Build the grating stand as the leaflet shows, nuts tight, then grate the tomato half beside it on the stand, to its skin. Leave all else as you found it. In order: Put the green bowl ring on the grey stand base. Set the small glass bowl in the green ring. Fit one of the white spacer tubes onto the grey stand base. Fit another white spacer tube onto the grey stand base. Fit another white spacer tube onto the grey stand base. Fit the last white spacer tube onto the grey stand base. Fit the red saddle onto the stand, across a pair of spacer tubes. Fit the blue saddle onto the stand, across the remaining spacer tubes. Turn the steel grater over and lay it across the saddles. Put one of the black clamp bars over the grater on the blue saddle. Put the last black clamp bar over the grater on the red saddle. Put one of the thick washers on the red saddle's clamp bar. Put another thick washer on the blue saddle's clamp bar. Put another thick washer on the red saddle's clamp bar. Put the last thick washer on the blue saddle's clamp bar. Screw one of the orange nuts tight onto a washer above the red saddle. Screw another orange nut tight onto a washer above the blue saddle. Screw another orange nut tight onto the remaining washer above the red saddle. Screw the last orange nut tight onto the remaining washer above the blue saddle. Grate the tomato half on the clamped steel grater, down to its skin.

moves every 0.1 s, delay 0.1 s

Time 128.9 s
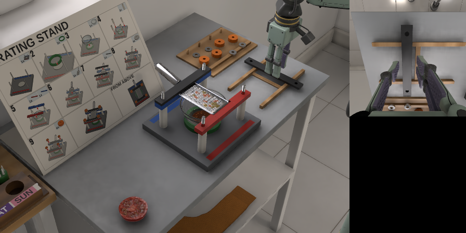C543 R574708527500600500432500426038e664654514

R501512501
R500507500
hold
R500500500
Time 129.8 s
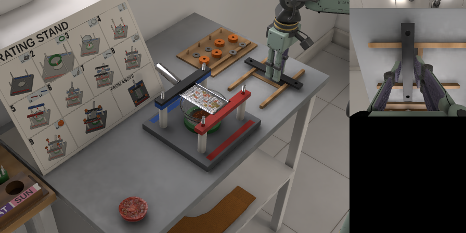C543 R575711527500600500432500426024e664656514

hold
hold
hold
hold
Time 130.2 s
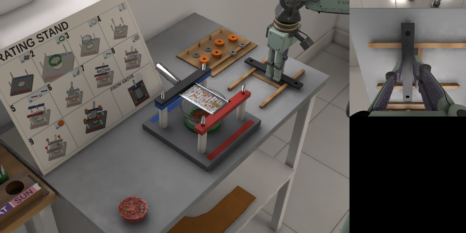C543 R575711527500600500432500426023e664656514

hold
R500493500
R500485499
R498473497500502500500
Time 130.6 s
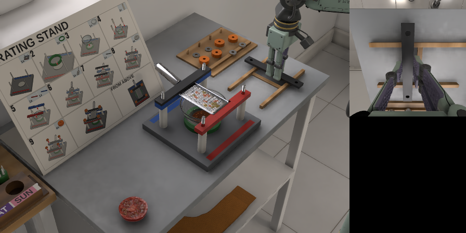C543 R575708527500600500432500426023e664655514

R495465494500504500500
R490460487500509499500
R485459479500515499500
R478462471500520500500
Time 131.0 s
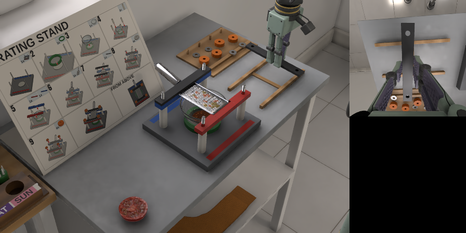C543 R571692522500600500423500436023e660644514

R475467466500524500500
R473472463499526500500
R471476461499527501500e470477506
R470482460499529501500e465490513
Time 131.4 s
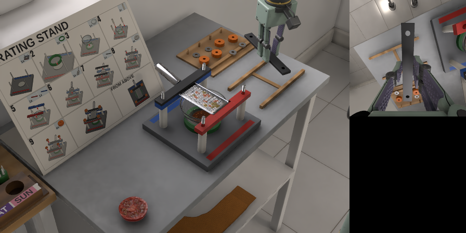C543 R560680506500600500406500467023e649631515

R469487458499530500500e460493515
R469493457500530500500e454496515
R468497457500531500500e450501516
R468499456500532501500e445504515
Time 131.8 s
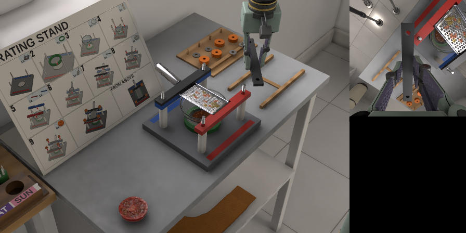C543 R547676489501600501401501510023e630629521

R468500457499531501500e442505511
R470500460499529501500e447502505
R473500463499527500500e450501501
R477500469500523500500e458499498
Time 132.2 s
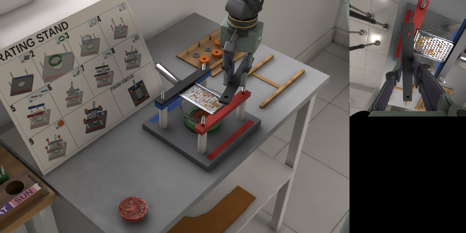C543 R534676471501600500413501550023e607629523

R481501474500518501500e464503498
R487506483500513501500e476505499
R492511489500508501500
R497509495500504500500
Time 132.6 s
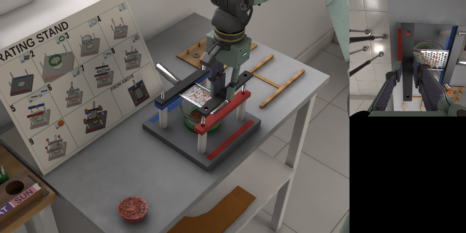C543 R528678463500600500425500567023e595630522

hold
hold
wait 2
R500501500
R499503500
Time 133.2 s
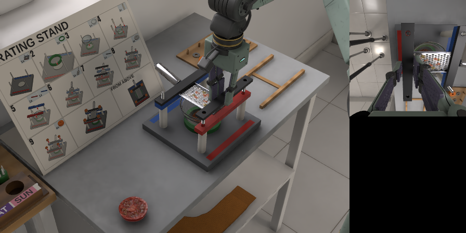C543 R528679463500600500426500567023e595630522

R499505500
R500506500
R500506500
R500506500
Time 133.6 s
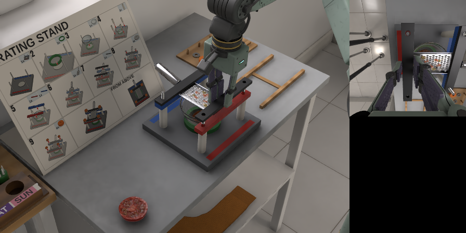C543 R528681463500600500426500567023e595631523

R500506500
R500506500
R500505500
R500505500
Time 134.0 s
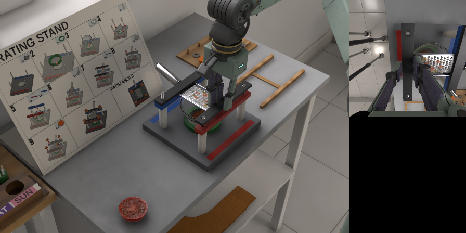C543 R528684463500600500426500567023e595631523

R500506500
R500506500
R500505500
R500505500
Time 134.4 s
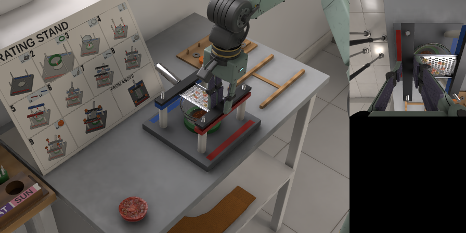C543 R528686463500600500426500567023e594633524

R500504500
hold
hold
hold
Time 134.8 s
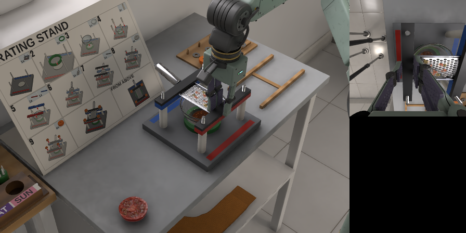C543 R528688463500600500426500567023e594633524

R500501500500500500515
hold
hold
hold
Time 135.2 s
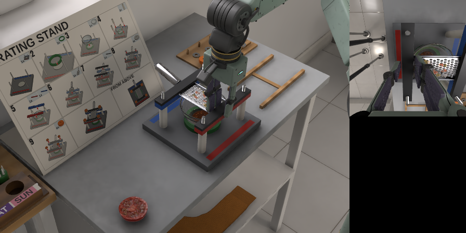C543 R528688463500600500426500567038e594633524

hold
hold
R500496500
R500489501
R500481506500503500500
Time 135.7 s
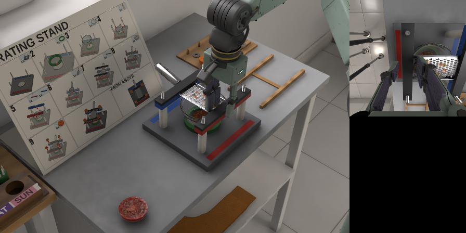C543 R528687463500600500426500567038e594633524

R498474515500507500500
R497476529500512500497
R495486543500517500500
R494496552500521500500
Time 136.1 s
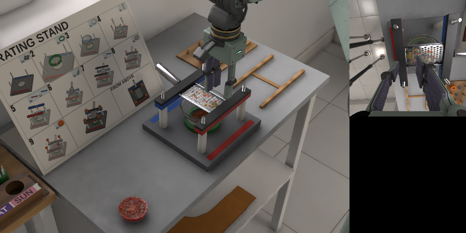C543 R527677474500600500438500578035e601630523

R493500554500523500500
R493500555500523500500
R494500556501523500500
R494502556501523500500
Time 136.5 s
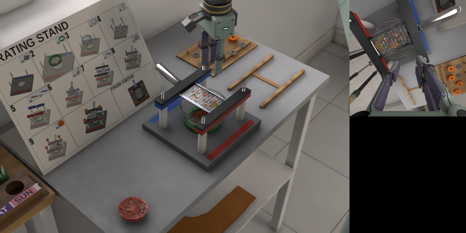C543 R524677497500600499467501594035e609631524

R494505555501523500497
R493509554501523500500
R493513554501523500500
R493517553501522500500
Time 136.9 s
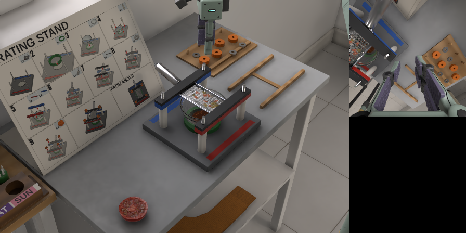C543 R521680520501600499500501600032e610632525

R494521551501521500500
R493524549501521501500
R493527548501520501500
R494532544501518500500
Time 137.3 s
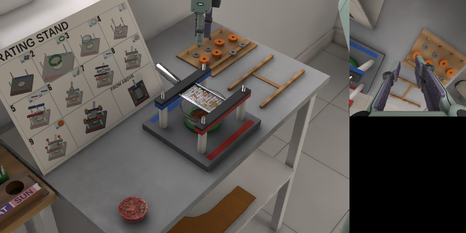C543 R519690541500600499530501595032e607637527

R495536535501515500500
R496537524501510500500
R497533513501505501500
R498522504501502501500
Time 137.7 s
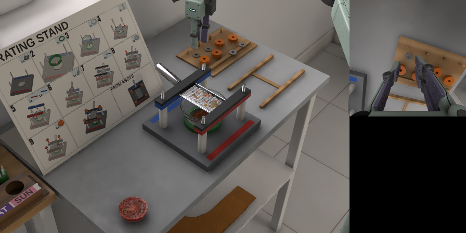C543 R517705552500600499545501590032e604645529

R499509500
hold
hold
hold
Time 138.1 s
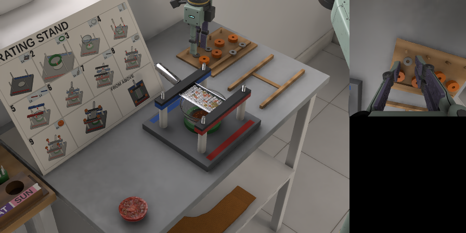C543 R517707552500600500545500589032e605646529

hold
R500505500
R500511500
R500514500
R500513500
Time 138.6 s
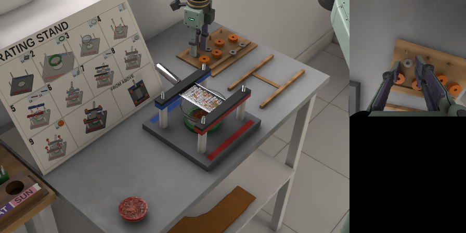C543 R517710552500600500545500589032e605647530

R500508500
hold
R500501500500500500486
hold
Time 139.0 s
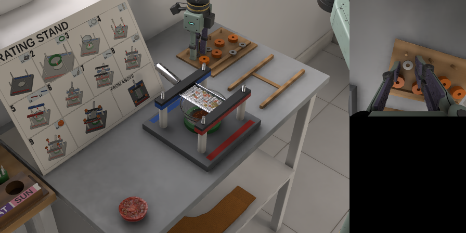C543 R517712552500600500545500589032e605648530

hold
hold
hold
hold
R500493500
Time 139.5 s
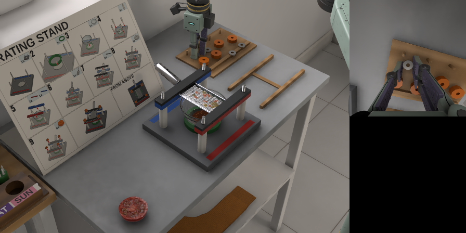C543 R517712552500600500545500589021e605648530

R500485499
R500472497
R500464492
R500459481
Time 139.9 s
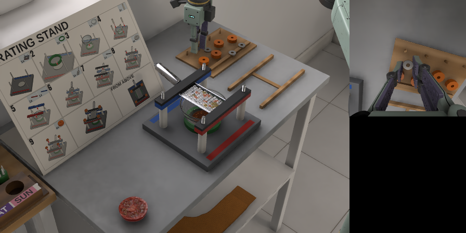C543 R517702551500600500545500589021e605643529

R500459468
R500464459
R500470454
R499476450e501492497
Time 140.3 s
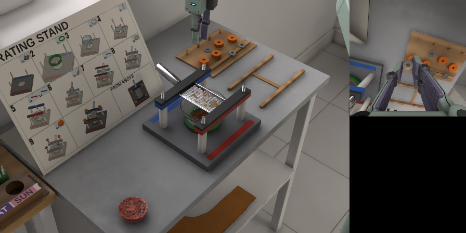C543 R517687535500600500545500589021e607634526

R499479449e498500500
R499483448e496496498
R500485446e495489495
R500489445e490496498
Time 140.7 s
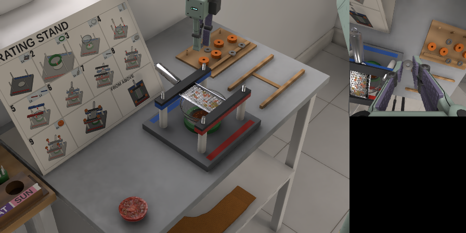C543 R517679513500600500545500589021e606631524

R499491444e486504501
R499496446e484501499
R499498444e483494495
R500499445e478499496
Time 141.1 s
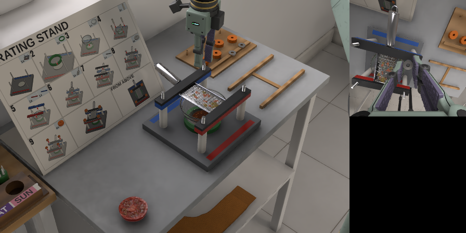C543 R517677490500600500545500589021e600630523

R500500446e472506498
R499501446e471501495
R499500444e470494490
R500500446e465502490
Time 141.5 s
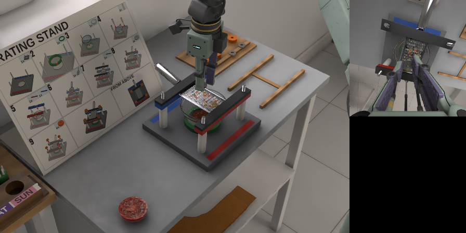C543 R517677467500600500545500589021e588630521

R500501452e466505490
R500507465e475503492
R500510478
R500508490
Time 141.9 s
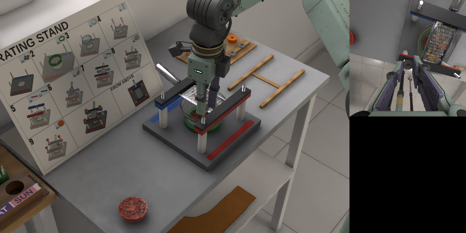C543 R517679451500600500545500589021e578631517

hold
R500501500500500500500
R500500500
hold
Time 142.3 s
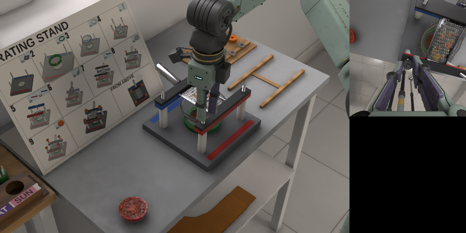C543 R517680450500600500545500589021e577631517

hold
R500501500
R500503500
R500504500
R499505500
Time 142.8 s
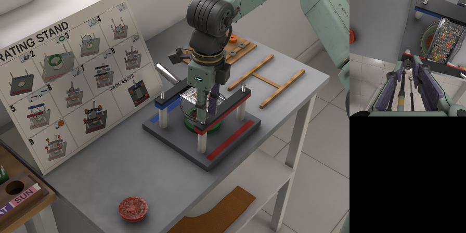C543 R517681450500600500545500589021e577631517

R499505500
R500505500
R500505500
R500505500
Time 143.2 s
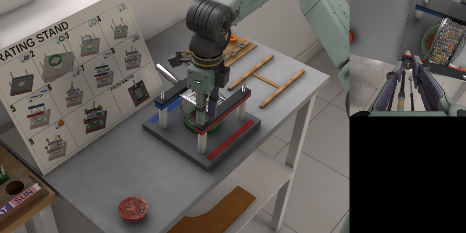C543 R517683450500600500545500589021e577632518

R500505500
R500505500
R500505500
R500505500
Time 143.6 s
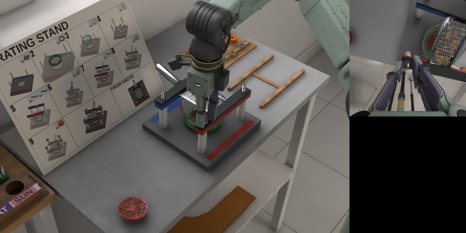C543 R517685450500600500545500589021e576633518

R500504500
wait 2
R501500500
R501501500
hold
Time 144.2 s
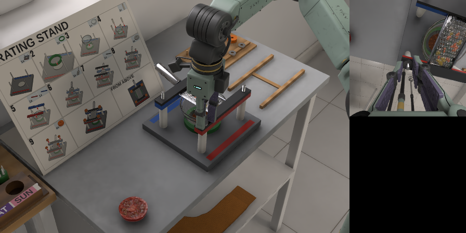C543 R517686450500600500545500589021e577633518

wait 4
R500501500500500500510
hold
hold
R500501500
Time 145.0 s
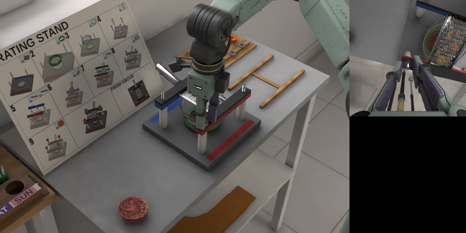C543 R517686450500600500545500589028e577633518

hold
hold
R500497501
R501490501
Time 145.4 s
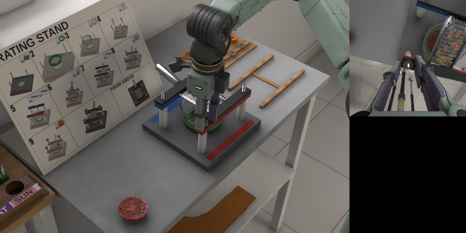C543 R517686450500600500545500589031e577633518

R502481507
R505474517
R508477531
R512487544e532510515
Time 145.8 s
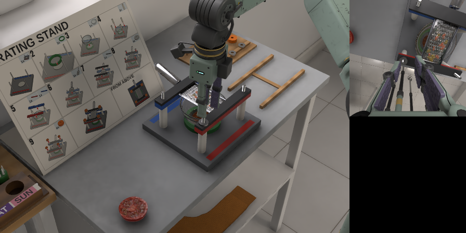C543 R519677457500600500545500589031e583631520

R515496553500500500503
R515500555500499500503
R515500555
R515501555e540507507
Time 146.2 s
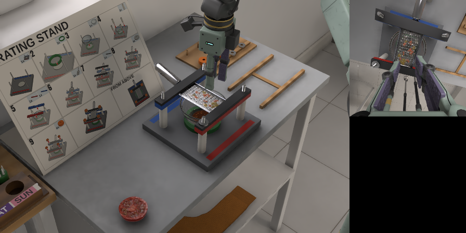C543 R525675480499600499545501590034e600638527

R515501554e540499502
R515501555501500499500e536501501
R515503554e533500499
R515507554e532497497
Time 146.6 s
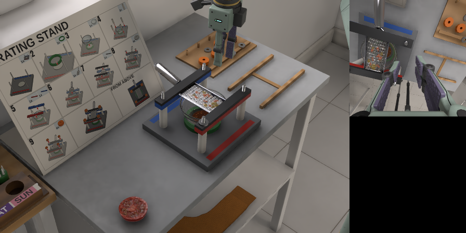C543 R531676500500600499544501590034e612639528

R515510553e527502498
R515513553
R514517552
R514520551e518503498
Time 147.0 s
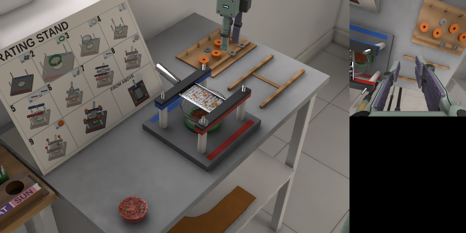C543 R538681525500600499544500590034e625642527

R513522550e515500497
R513524548501499500500
R511529544
R510534539
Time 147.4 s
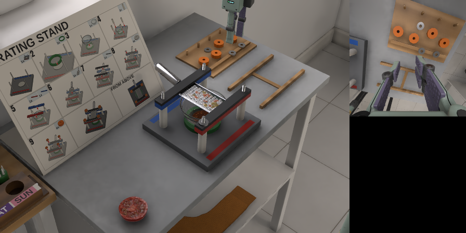C543 R543692546501600499544500590034e630646527

R507534527
R504531515
R501521505
R499510500
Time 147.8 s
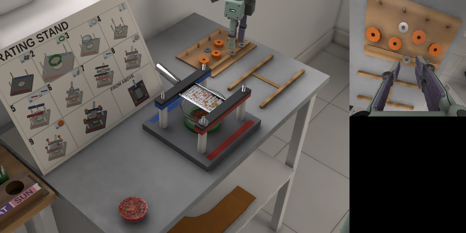C543 R545704553500600500544500590034e631652529

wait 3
R500500500
hold
hold
R499505499
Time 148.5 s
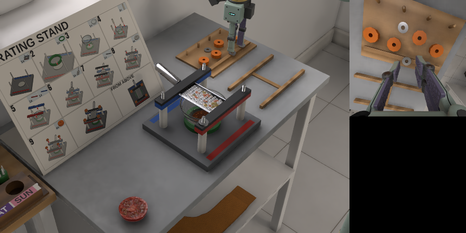C543 R545705553500600500544500590034e631652529

R498510498
R498513498
R500513500
R500509500
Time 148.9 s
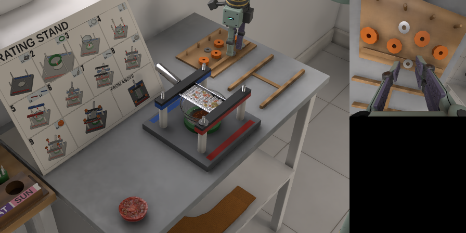C543 R544709553500600500544500590034e631654529

hold
hold
R500501500500500500485
hold
hold
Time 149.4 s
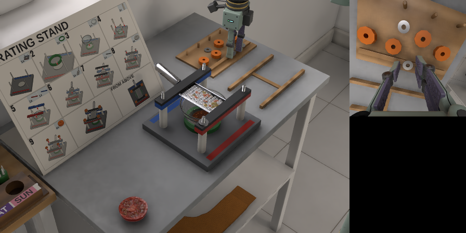C543 R545710553500600500544500590032e631655529

hold
hold
hold
hold
hold
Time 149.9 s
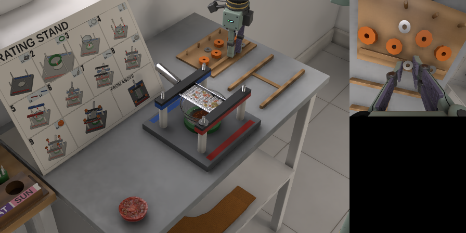C543 R545710553500600500544500590021e632655529

R500493500
R500484500
R498471496
R494462491
R486459480
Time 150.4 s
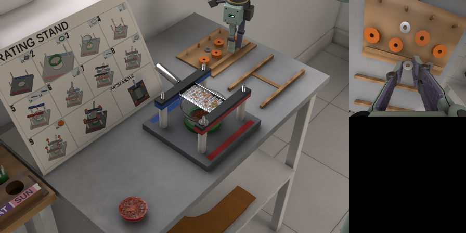C543 R544702552500600500544500590021e630649528

R480463469
R475467461
R474472459
R471476456
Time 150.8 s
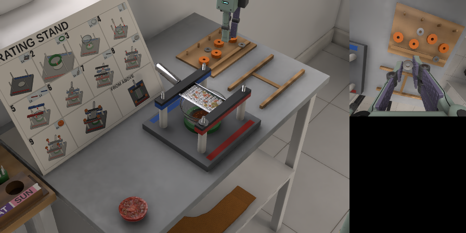C543 R536687538500600500544499590021e623641527

R471480455
R470484454
R470487453
R469491453
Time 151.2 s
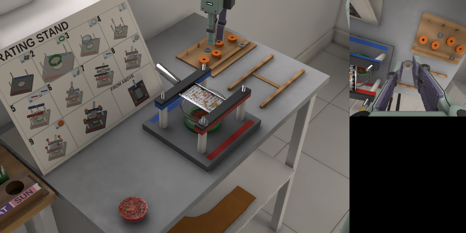C543 R523679519500600500544499590021e610634526

R470494453e465493495
R470498453
R469499451
R468500452
